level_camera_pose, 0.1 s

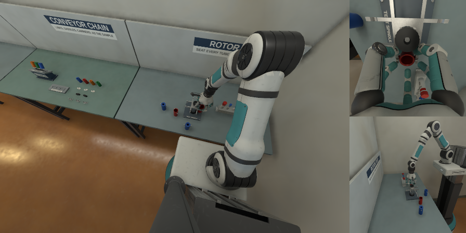R 217 783 461, -1 100 1, 92 0 39, 53, tips 0 -35 146, 32 -10 146, 20 28 147, -20 28 147, -33 -11 147. Base. Camera 1723, 0 90 43, 100 0 0
R554696365499600501592500539053t500500500i500500500m500500500r500500500l500500500 B500500500

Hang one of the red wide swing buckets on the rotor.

R554696365500600500592500539054t500498501i503499502l501500500
